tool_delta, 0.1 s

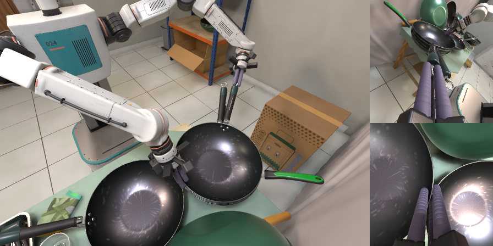R -17 550 242, 34 90 -26, 4 -29 -96, 13. L 242 467 686, -31 35 -88, -79 -61 3, 9. Camera 668, -1 73 68, 100 1 0

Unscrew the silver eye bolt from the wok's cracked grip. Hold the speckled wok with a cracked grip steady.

R499499501499499498487 L501502500500500508532
